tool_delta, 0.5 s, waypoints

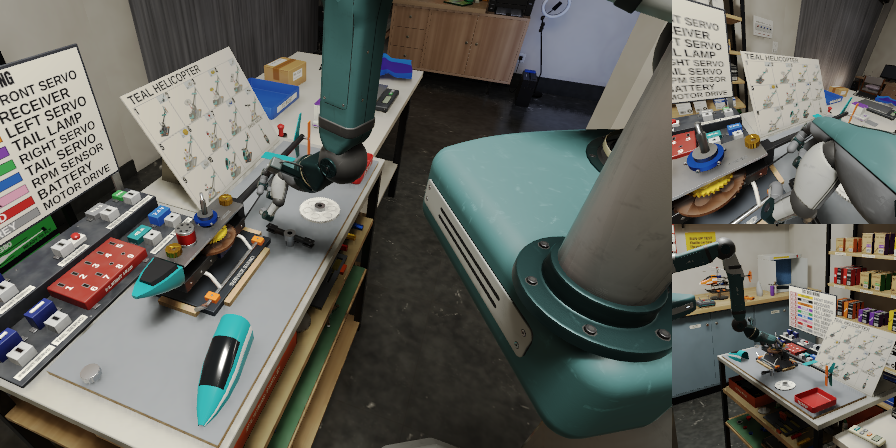R -128 470 632, -55 83 -11, -24 -4 97, 30, tips 16 16 107, 16 78 107, 6 44 74. Base. Camera 604, 3 63 78, 100 -5 0

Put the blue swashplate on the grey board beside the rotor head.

R595477522525466457501t499499500i500500500m500500501 B500500500
